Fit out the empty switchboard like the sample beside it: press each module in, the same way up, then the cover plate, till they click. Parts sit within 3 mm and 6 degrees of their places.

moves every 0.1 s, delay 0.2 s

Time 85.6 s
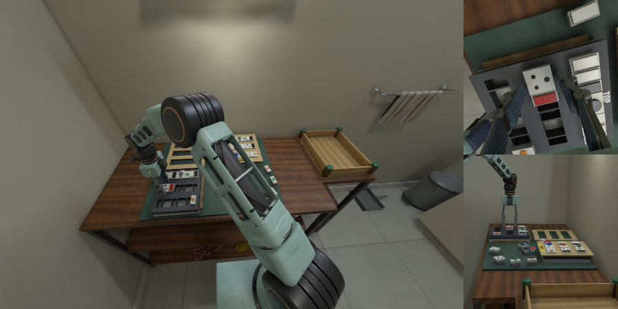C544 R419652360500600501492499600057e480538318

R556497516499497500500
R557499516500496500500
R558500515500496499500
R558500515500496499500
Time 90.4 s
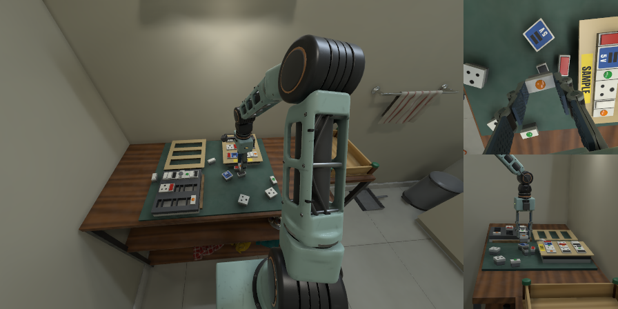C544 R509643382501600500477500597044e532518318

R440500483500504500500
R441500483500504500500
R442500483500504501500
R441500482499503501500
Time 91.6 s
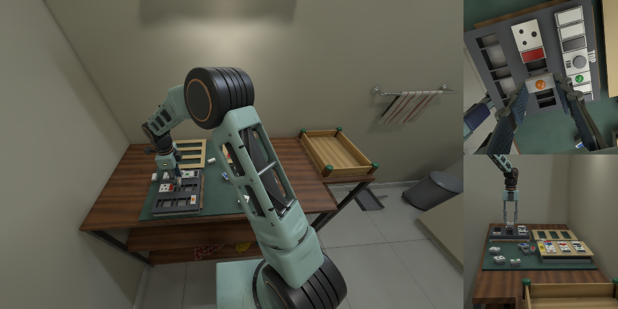C544 R435644361501600500492500600044e493527316

hold
hold
R500508500
R499516500
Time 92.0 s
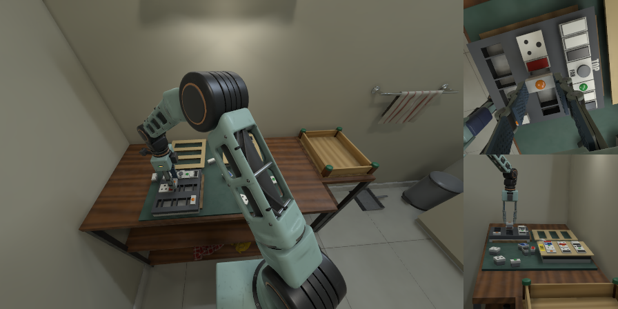C544 R432645361500600500493500600044e491528317

R499517500
R500513500e494505501
R501513500
R500515500
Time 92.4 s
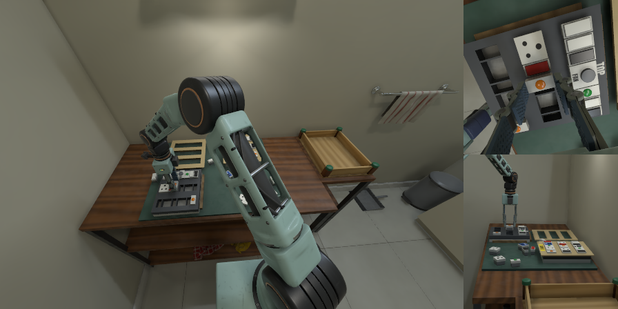C544 R431651361500600500493500600044e490531318

R500520500500499500500
R500521500
R500514499
R500503500
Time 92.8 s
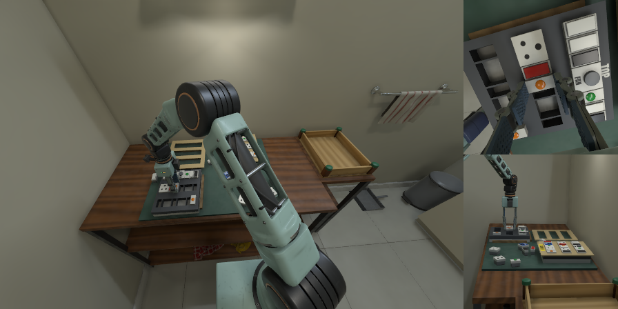C544 R431655362499600500492499600044e487533319

R500501500
hold
hold
R500501500500500499513
hold
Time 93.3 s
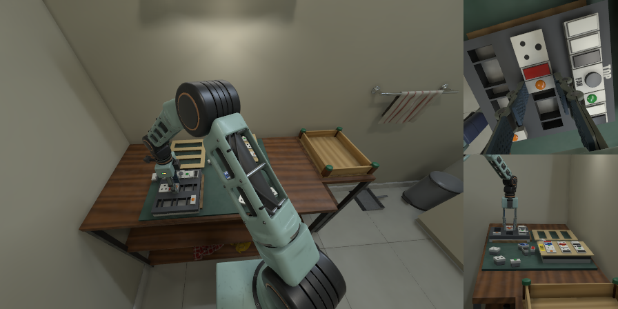C544 R431655361499600500492500600044e488533319

hold
hold
R502494502
R505485506500501500500
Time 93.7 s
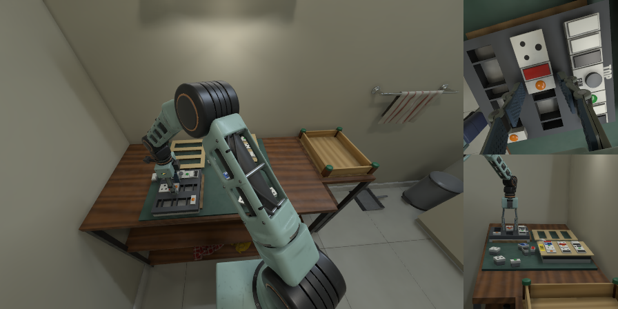C544 R432656361500600501492500600057e487533319

R514482518500508501500
R526487534500520500500
R534493546499530500500
R538498550499535500500
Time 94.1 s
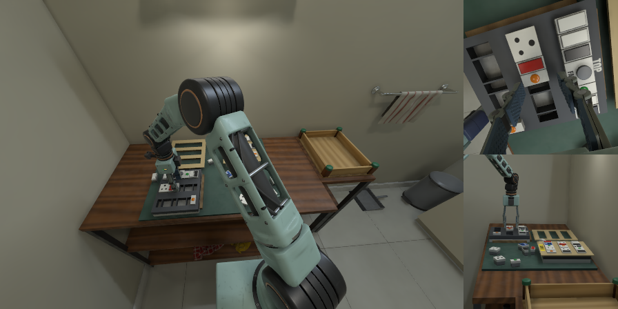C544 R435651365500600501497499600057e490531319

R539500551500537500500
R539501550501537500500
R538501549501537500500
R538502549500537500500
